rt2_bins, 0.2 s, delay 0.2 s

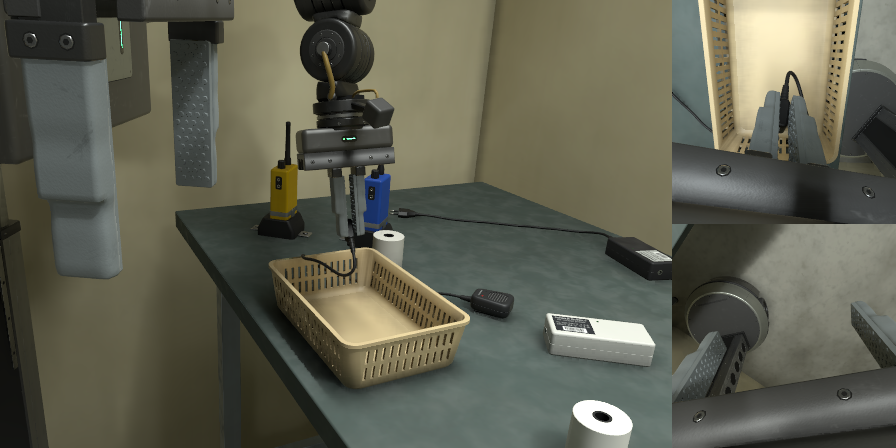R 396 -490 309, 0 0 -100, 0 -100 0, 110. L 459 -31 141, 13 -18 -97, -94 -34 -6, 9. Base. Camera 496 -737 387, -7 94 -33, 99 9 4

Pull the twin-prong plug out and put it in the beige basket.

0 128 128 128 128 128 128 0 127 123 110 120 128 138 255 128 128 128
